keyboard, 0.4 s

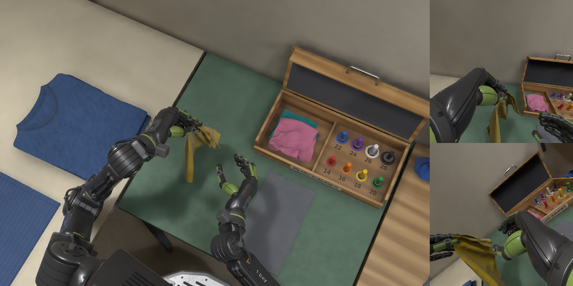R -20 1316 430, -44 25 86, 89 -1 46, 36, tips 15 21 124, 21 72 125, 4 73 125, -12 73 121, -27 75 109. L -104 1252 508, 69 71 12, -3 21 -98, 0, tips 15 -42 125, 22 -55 127, 2 -48 125, -12 -47 122, -27 -49 110. Base. Camera 2371, -4 94 35, 100 4 0

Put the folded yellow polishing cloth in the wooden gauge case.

R> a3 r1 w1 e1
